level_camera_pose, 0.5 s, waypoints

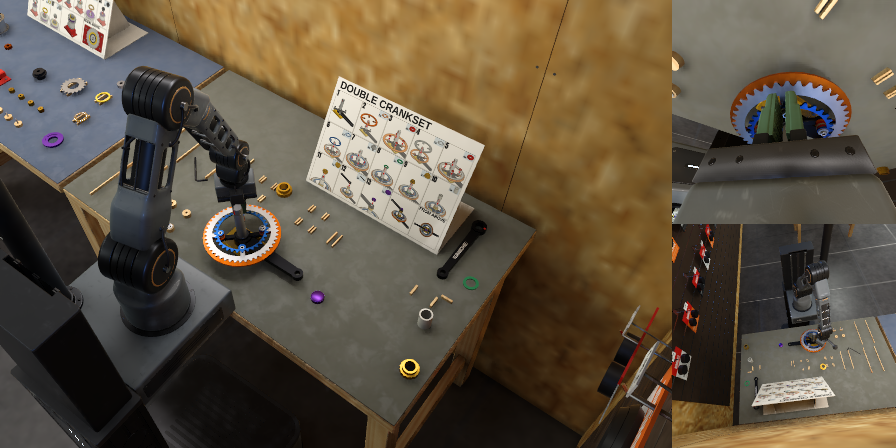R -244 1199 1032, 0 100 0, 98 0 18, 8. Base. Camera 1273, 0 78 63, 100 0 0
R439800508500600500598500518008 B500500500

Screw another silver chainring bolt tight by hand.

R442800507500600500568500427000
